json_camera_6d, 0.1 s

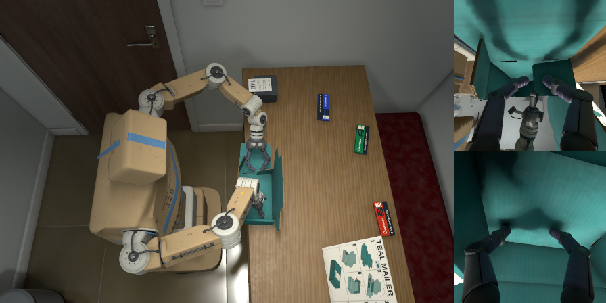R 152 237 1507, 26 35 90, -11 -91 39, 67, tips 0 -42 146, 0 42 146. L 131 79 1544, 0 96 29, 100 1 -3, 23, tips 0 30 142, 0 -10 146. Base. Camera 1501, -3 -39 -92
{"right": {"position": [0.152, 0.237, 1.507], "rotation": [-0.960, 0.202, 0.193, -0.115, -0.915, 0.387], "gripper": 0.067, "thumb": [0.000, -0.042, 0.146], "index": [0.000, 0.042, 0.146]}, "left": {"position": [0.131, 0.079, 1.544], "rotation": [0.037, -0.294, 0.955, 0.999, 0.013, -0.034], "gripper": 0.023, "thumb": [0.000, 0.030, 0.142], "index": [0.000, -0.010, 0.146]}, "base": [0.000, 0.000, 0.000]}

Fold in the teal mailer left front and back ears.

{"right": {"position": [0.152, 0.242, 1.516], "rotation": [-0.961, 0.200, 0.189, -0.113, -0.913, 0.391], "gripper": 0.088, "thumb": [0.000, -0.048, 0.146], "index": [0.000, 0.057, 0.147]}, "left": {"position": [0.131, 0.099, 1.537], "rotation": [0.037, -0.316, 0.948, 0.999, 0.013, -0.034], "gripper": 0.026, "thumb": [0.000, 0.030, 0.142], "index": [0.000, -0.008, 0.145]}, "base": [0.000, 0.000, 0.000]}
